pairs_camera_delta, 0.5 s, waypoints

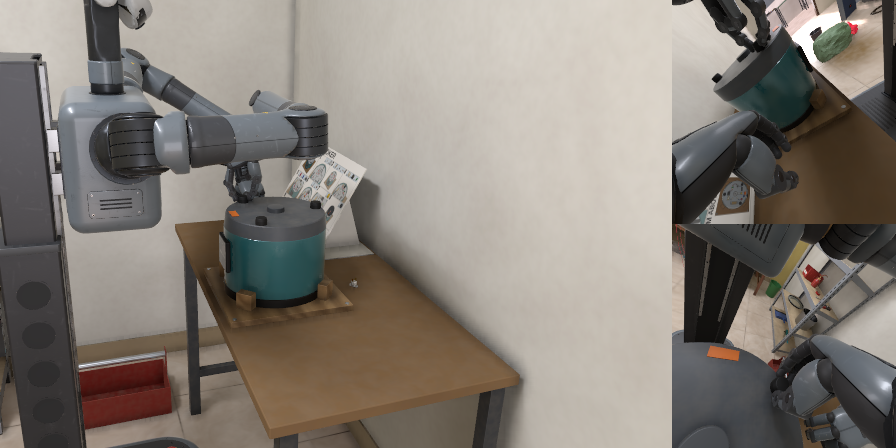R -232 -73 1543, -4 95 32, -99 -8 11, 18, tips 17 30 123, 25 66 125, 6 65 124, -13 41 60. L -254 -19 1754, -4 94 33, -52 -30 80, 29, tips 17 -24 123, 26 -70 125, 6 -69 124, -13 -40 67. Base. Camera 682, 5 -94 -33

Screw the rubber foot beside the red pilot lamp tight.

R: position x=+2 y=+1 z=+1 rotation rx=-2.2 ry=+46.9 rz=+16.0 grip=-14 thumb thumb_x=+2 thumb_y=+17 thumb_z=-6 index index_x=-1 index_y=-12 index_z=-3 middle middle_x=+0 middle_y=-9 middle_z=-3 ring ring_x=+0 ring_y=+1 ring_z=-3 | L: position x=+0 y=+0 z=+1 grip=+1 thumb thumb_x=+0 thumb_y=+0 thumb_z=+0 index index_x=+0 index_y=+1 index_z=+0 middle middle_x=+0 middle_y=+0 middle_z=+0 ring ring_x=+0 ring_y=+0 ring_z=+0 | base forward=+0 left=+0 turn_left=+0.0
